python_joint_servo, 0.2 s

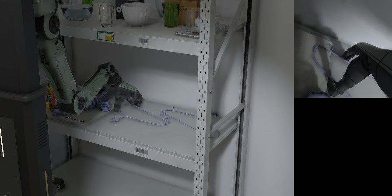R joints -4 20 84 -20 -70 35, 720 0 19, 4 2 -100, 88 -48 3, 111, tips 19 -9 149, 30 121 150, 8 122 150, -13 48 80. Torso joints 604. Base. Camera -1274 -1101 901, 84 41 -35, 44 -90 -1
arm.servo_j([-0.074, 0.349, 1.463, -0.343, -1.227, 0.607])
arm.gripper.move(0.111)
arm.move_thumb(0.019, -0.009, 0.149)
arm.move_index(0.030, 0.121, 0.150)
arm.move_middle(0.008, 0.122, 0.150)
arm.move_ring(-0.013, 0.048, 0.080)
torso.move(0.604)
base.move(0.000, 0.000, 0.000)

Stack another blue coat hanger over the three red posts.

arm.servo_j([-0.074, 0.348, 1.463, -0.343, -1.226, 0.607])
arm.gripper.move(0.103)
arm.move_thumb(0.019, -0.004, 0.149)
arm.move_index(0.030, 0.115, 0.150)
arm.move_middle(0.008, 0.117, 0.150)
